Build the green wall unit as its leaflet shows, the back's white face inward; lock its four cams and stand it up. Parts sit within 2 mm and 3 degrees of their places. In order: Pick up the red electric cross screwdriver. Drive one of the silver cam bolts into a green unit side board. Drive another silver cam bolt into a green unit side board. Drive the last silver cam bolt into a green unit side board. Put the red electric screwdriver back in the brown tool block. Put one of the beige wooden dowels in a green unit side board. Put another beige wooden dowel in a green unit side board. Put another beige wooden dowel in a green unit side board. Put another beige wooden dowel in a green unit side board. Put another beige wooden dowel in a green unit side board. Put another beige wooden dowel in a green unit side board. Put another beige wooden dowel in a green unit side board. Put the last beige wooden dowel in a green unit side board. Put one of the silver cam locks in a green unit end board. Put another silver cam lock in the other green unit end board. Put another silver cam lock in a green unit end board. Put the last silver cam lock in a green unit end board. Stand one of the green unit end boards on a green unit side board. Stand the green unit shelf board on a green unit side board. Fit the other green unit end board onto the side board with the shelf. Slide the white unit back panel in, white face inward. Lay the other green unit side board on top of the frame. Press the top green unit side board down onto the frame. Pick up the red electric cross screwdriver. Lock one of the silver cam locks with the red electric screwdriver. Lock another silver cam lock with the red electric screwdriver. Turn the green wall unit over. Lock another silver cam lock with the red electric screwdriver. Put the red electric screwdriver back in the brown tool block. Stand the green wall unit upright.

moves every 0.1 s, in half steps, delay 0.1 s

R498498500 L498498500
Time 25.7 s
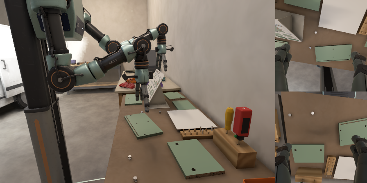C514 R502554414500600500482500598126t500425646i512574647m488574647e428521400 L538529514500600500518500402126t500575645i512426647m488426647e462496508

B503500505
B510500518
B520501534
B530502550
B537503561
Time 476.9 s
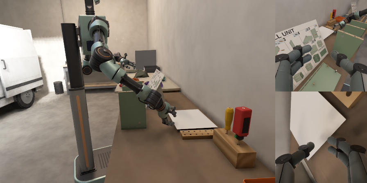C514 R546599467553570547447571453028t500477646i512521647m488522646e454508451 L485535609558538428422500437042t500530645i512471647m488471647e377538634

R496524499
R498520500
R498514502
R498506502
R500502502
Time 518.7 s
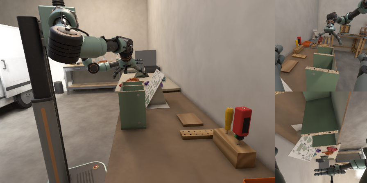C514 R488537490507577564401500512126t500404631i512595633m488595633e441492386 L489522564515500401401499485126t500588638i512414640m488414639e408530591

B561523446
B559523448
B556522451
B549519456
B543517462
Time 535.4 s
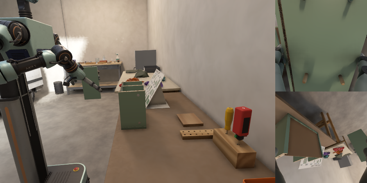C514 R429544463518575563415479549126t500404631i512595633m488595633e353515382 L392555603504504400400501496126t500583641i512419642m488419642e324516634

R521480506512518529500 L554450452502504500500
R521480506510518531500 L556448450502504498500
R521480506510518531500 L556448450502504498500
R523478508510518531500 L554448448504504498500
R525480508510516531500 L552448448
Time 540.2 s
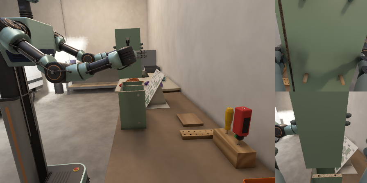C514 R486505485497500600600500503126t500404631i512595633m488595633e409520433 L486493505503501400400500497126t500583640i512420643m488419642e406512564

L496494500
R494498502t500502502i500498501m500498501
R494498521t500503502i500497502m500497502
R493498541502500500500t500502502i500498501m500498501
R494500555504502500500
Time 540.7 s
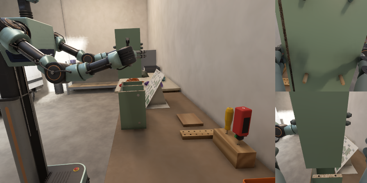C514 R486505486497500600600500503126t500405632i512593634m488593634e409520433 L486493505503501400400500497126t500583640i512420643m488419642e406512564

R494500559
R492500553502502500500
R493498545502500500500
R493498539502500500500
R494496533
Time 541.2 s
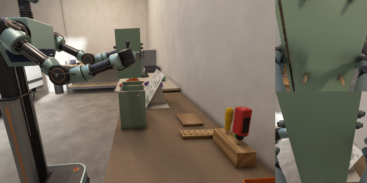C514 R485505500498497600600500502126t500406633i512592635m488592635e408523442 L486493505503501400400500497126t500583640i512420643m488419642e406512564

R494498529
R496496524
R495496516
hold
hold
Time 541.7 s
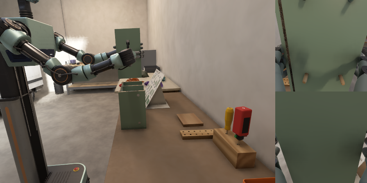C514 R485505507498497600600500502126t500406633i512592634m488592634e408524446 L486493505503501400400500497126t500583640i512420643m488419642e406512564

Rt500504503i500497503m500497503
Rt500513509i500488509m500488509
hold
Rt500512508i500486509m500486509
Rt500503502i500496502m500496502
Rt500510504i500489504m500489504 Li500528508
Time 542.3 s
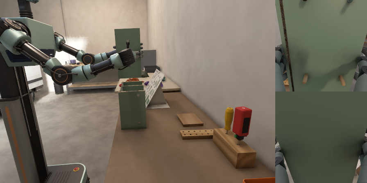C514 R485505507498497600600500502126t500415640i512586641m488585641e408524446 L485493505503501400400500497126t500584640i512420643m488420643e406513564

Rt500524508i500479507m500479507
Rt500536511i500470510m500470510
Rt500534510
Ri500471509
Rm500472509
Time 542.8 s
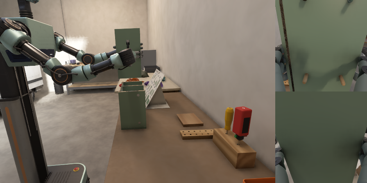C514 R485505507498497600600500502126t500418641i512583641m488583641e408524446 L485493505503501400400500497126t500584640i512420643m488420643e406513564

Rm500471509
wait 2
L496498500t500472509i500522507m500522507
Lt500490504i500508503m500508503
Lt500501500i500499500m500499500
Lt500502499i500498499m500498499
Lt500502499i500497498m500497498
Lt500502498i500496497m500496497
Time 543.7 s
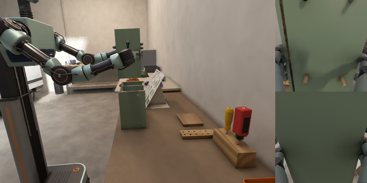C514 R485505507498497600600500502126t500418640i512582641m488582641e408524446 L486493506503501400400500497126t500587638i512418642m488418642e406513564

Lt500510492i500488492m500488492
L496498500t500510492i500490494m500491494
Lt500506495i500493495
Lt500500499m500498498
Lt500498501
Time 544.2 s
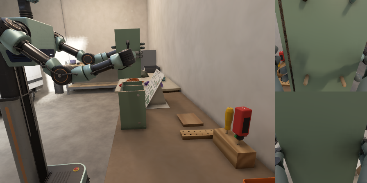C514 R485505507498497600600500502126t500417640i512582641m488582641e408524446 L486493505503501400400500497126t500596631i512408635m488408635e406512564

Lt500498501
L494498502t500499501
L494498523
L494496549t500499502i500503503m500504503
L493496569t500491507i500512508m500512508
L492496579t500489509m500512509
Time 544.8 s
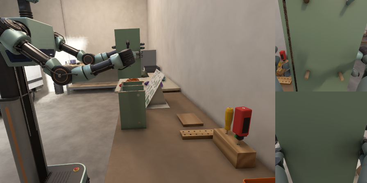C514 R485505507498497600600500502126t500417640i512582641m488582641e408524446 L485493510503501400400500497126t500594633i512408635m488408635e406513566

L491498591t500487509i500512508m500512508
L488504599t500487508i500512507m500511507
R496496500496500500500 L477528588500496500500t500486505i500511505m500513504
R496496500492500499500 L465556569500492500500t500489503i500513503m500513503
R496496500486500499500 L456574558500488500500t500493501i500511501m500511501
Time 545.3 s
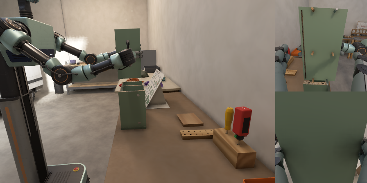C514 R485505507498498600600500502126t500417640i512582641m488582641e408524446 L484496533505501400400500495126t500577645i512424646m488425646e404514581

R496496498480500500500 L454576552500488500500i500512500m500512500
R496494500472500498500 L454580550502486500500t500498500i500511500m500511500
R496496500468500498500t500534510i500473509m500473509 L454578548502486500500t500494500i500511500m500511500
R496496500466500499500 L454578548502486500500t500490500i500511500m500511500
R496496500464500499500 L454578550502486500500t500489500i500511500m500511500
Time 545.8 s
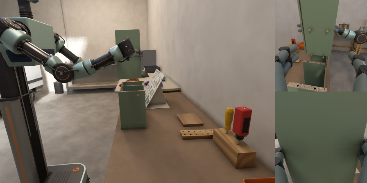C514 R485506507498518598600500502126t500417640i512582641m488582641e410521447 L473517548517502401401500483108t500568646i512442647m488443647e386531591

R496496502462500499500 L454576548502484500500t500490500i500511500m500511500
R496496500462500497500 L452576548504484502500t500491500i500512500m500511500
R496496500462500497500 L450578548504484502500t500492500i500512500m500511500
R496498500464498497500 L453574546502484502500t500491500i500512500m500512500
R500502500471488488500 L461562537502486502500t500491500i500512500m500512500
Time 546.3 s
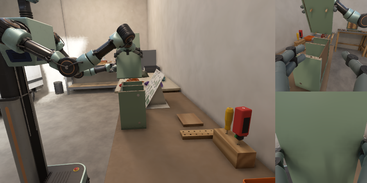C514 R485507507499550586600500502126t500417640i512582641m488582641e415514452 L462538561531505405405500469077t500553646i512459647m488459647e365539601

R500506500482478479500 L472542524502492500500t500490500i500512500m500512500
R502512498490468473500 L485522511502496500500t500490500i500512500m500513500
R502514498494464470500 L494506502t500491500i500513500m500512500
R502514498495462466500 Lt500488500i500506500m500506500
R500514500496462468500 Lt500488500i500506500m500505500
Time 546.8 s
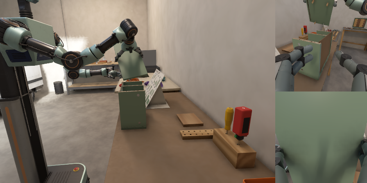C514 R486511508493565576595482524126t500417640i512582641m488582641e418507456 L456549568538507408408500462046t500539646i512476647m488476647e356540605

R500512500496464470500 Lt500487500
R500510500496468472500 Lt500490499i500501499
R498504498497480482500 Lt500492498i500507498m500507498
R498498498 Lt500496500i500501500m500500499
Lt500495498i500503499m500504498
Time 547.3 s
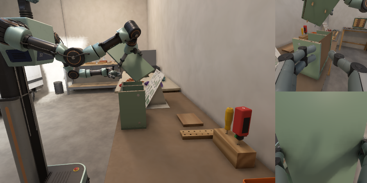C514 R486515508488570570577462551126t500417640i512582641m488582641e420504458 L456549568538507408407500462024t500523645i512482646m488482647e356540605

Lt500488496i500507497m500507497
Lt500499501i500498501m500498501
Lt500502502
R496494496 L498498496i500494502
R496492494 L500498496
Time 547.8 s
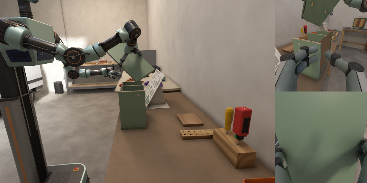C514 R487515508488570570577462552126t500417640i512582641m488582641e420503459 L456549568538507408407500462016t500517645i512484646m488484646e356540605

hold
hold
hold
R498500498499488490500
R498506498496476480500
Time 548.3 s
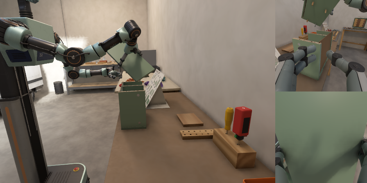C514 R486515507488570570577462551126t500417640i512582641m488582641e420503458 L456549567538507408407500462021t500520646i512481647m488482647e356540605

R500510500496468476500
R500510500496466474500
R500510498494462472500
R498512498494460470500
R498510498494460470500
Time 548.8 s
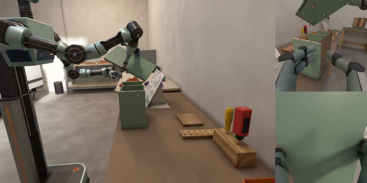C514 R487519508484576563549451572126t500417640i512582641m488582641e421499461 L456549567538507408407500462021t500520646i512481647m488482647e356540605

R496512496492458473500
R496510496492458473500
R496508496492458475500
R496508496492458475500
R496508496492456475500
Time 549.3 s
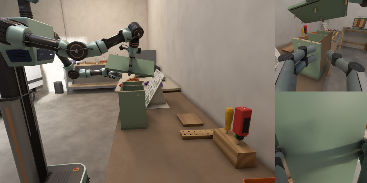C514 R487523507482584551505449586126t500417640i512582641m488582641e422496464 L456549567538507408407500462021t500520646i512481647m488482647e356540605

R496508496492456477500
R496506496490456477500
R496508496490456479500
R496508496490456479500
R496506496488456481500
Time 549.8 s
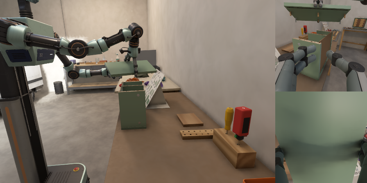C514 R487527506483592536459460582126t500417640i512582641m488582641e421493468 L456549567538507408407500462021t500520646i512481647m488482647e356540605

R494506496488454481500
R496506496488452481500
R496508496489454483500
R496508494489454485500
R494510494489452485500
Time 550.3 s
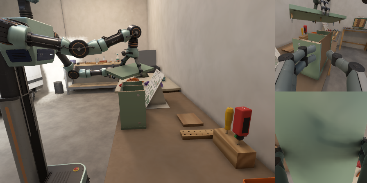C514 R487530506487597520423478560126t500417640i512582641m488582641e420493473 L456549568538507408407500462021t500520646i512481647m488482647e356540605

R496510494489452485500t500535510i500474509m500474509
R496508496491456487500
R496506496491460489500
R494508494491464489500
R496506496493468490500
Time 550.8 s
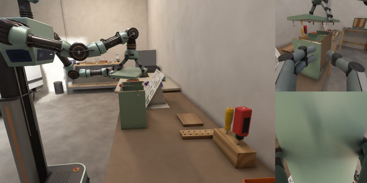C514 R487534505494600506403493523126t500418641i512582641m488582641e417497478 L456549568538507408407500462021t500520646i512481647m488482647e356540605

R496506496493472492500
R496508496496476494500
R494514496496482496500
R496518496498490496500
R496520498500496498500
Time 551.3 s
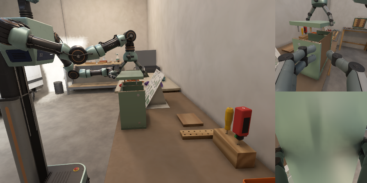C514 R487538504499600500400499499126t500418641i512582641m488582641e414502480 L456549568538507408407500462021t500520646i512481647m488482647e356540605

R496512496
hold
hold
hold
hold
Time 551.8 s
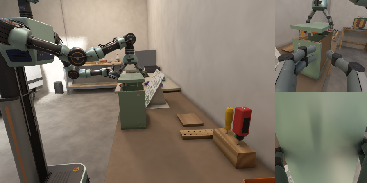C514 R487541504500600500400500497126t500418641i512582641m488582641e413504480 L456549568538507408407500462021t500520646i512481647m488482647e356540605

R498504498502500500500
R500514500504502500500
R498518498
R498514498502500500500 L498496496
hold
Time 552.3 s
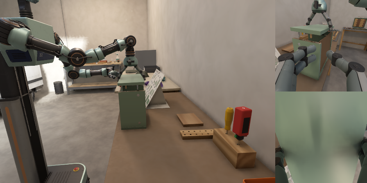C514 R487545504500600501400500498126t500418641i512582641m488582641e413505480 L456549568538507408407500462021t500520646i512481647m488482647e356540605

hold
R496494498
hold
hold
hold
hold
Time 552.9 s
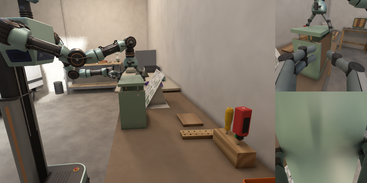C514 R488546505500600502400500498126t500418641i512582641m488582641e413505479 L456549567538507408407500462021t500520646i512481647m488482647e356541605

hold
R498498498
R498502498
R496506496
R496506496
R496506498
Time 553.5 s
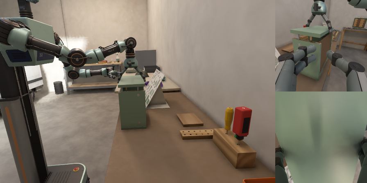C514 R488547505500600502400500498126t500418641i512582641m488582641e413505479 L456548567538507408407500462021t500520646i512481647m488482647e356541605

R496510498
R496512498
R498508498
hold
hold
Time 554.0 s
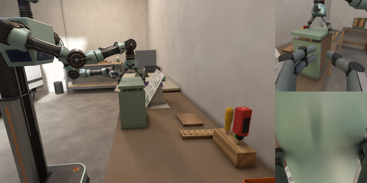C514 R488549504500600502400500498126t500418641i512583641m488583641e413506479 L456548567538507408407500462021t500520646i512481647m488482647e356540605

R496504498
hold
Rt500526509i500479508m500480508 L502496496
R496500496t500508503i500493503m500493503 L516486477506506502500
R498496496t500499500i500501500m500501500 L533472455512514503500
R498494496t500498499i500502499m500502499 L549460436518520503500
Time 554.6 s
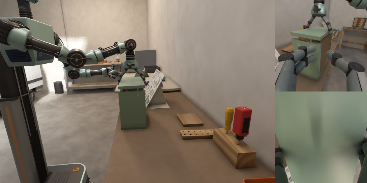C514 R488549504500600502400500498126t500417640i512583641m488583641e413506479 L458548566536508407407500464021t500520646i512481647m488482647e358541603

Rt500498499i500503498m500503498 L558454423522524504500
Rt500497497i500503497m500503497 L562450415525524506500
R498494496t500490492i500510493m500509493 L560452417527522506500
R496472498t500492494i500508495m500508495 L554458424525520506500
R496448498500502500500t500502502i500496503m500496503 L543472434520518504500
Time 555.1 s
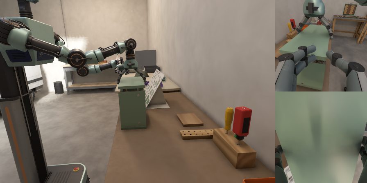C514 R488549504500600502400500498126t500412637i512588637m488588638e413506479 L472537546516528405401501483021t500520646i512481647m488482647e385533588

R494444500502510504500t500509507i500489507m500488508 L523500460514510503500
R494452502507522508500t500510508i500490507m500490507 L507524483
R494468502509534511500t500511507i500487508m500487508 L498522498
R494476502509542513500t500511506i500489506m500488505 L498508500
R494482500509548515500t500511504i500488504m500488504
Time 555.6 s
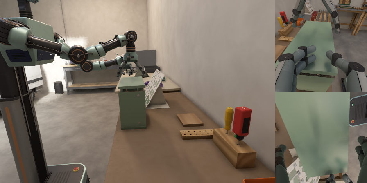C514 R487537505496600506401495513126t500417641i512582642m488582642e416500478 L478538537508537408400500492021t500520646i512481647m488482647e395525580

R494484502509548515500t500509502i500488502m500489502
R494484502509546515500t500506501i500488501m500487501
R494484502509546515500i500487500m500487500
R494484502511546517500t500503500i500488500m500488500
R494486502511546517500t500510500i500488500m500488500
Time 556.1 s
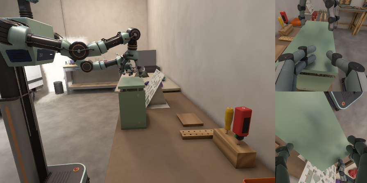C514 R487533506487598518417480552115t500430646i512563647m488562647e419495474 L479538537508538408400500492021t500520646i512481647m488482647e395525580

R494484502509546517500t500510500i500488500m500488500
R494484504508544519500t500511500i500488500m500488500
R494484502508544519500t500509500i500488500m500488500
R494486502508546521500t500509500i500488500m500488500
R492488503508544523500t500509500i500488500m500488500
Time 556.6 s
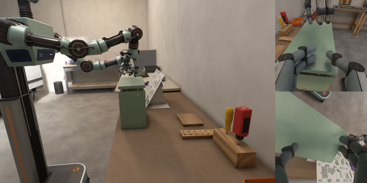C514 R486529508482593533450463578085t500443646i512545647m488545647e421494470 L479538537508538408400500491021t500520646i512481647m488482647e395525580

R494488502508542523500t500510500i500488500m500488500
R492490501508542525500t500510500i500488500m500488500
R492492501508542527500t500510500i500488500m500488500
R490492499508540529500t500510500i500488500m500488500
R490494499508540529500t500511500i500495500m500495500
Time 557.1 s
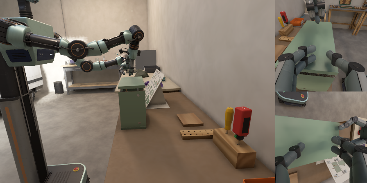C514 R485527509477585547494450586054t500457646i512528647m488528647e422495466 L479538537508538408400500491021t500520646i512481647m488482647e395525580

R490496499508538529500t500512500i500495500m500495500
R490500499508538531500t500512500i500496500m500497500
R490500499509536533500t500513500
R488502499509536533500t500504499i500496499m500496499
R490504499511536533500t500513496i500489497m500489497
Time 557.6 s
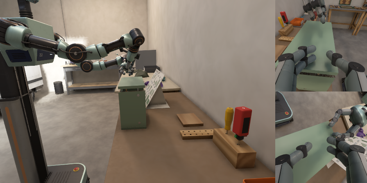C514 R483526510474574562538448577029t500474646i512520647m488520647e421499462 L479538537508538408400500491021t500520646i512481647m488482647e395525580

R490506499511536533500t500503499i500498499m500498499
R490506499511536535500t500512497i500493498m500493498
R490508497511534535500t500499502i500505502m500505502
R490508499511532533500
R490508499508532531500
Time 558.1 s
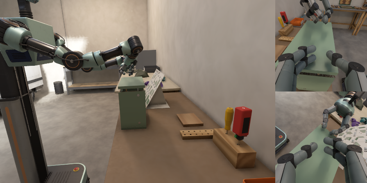C514 R482528510476559577575460553011t500485643i512513645m488513645e417509457 L479538537508538408400500491021t500520646i512481647m488482647e395525580

R490506499509532533500
R490506499511532533500t500499500
R490508499513534535500i500501500m500501500
R492510499511532533500
R492514499508528529500
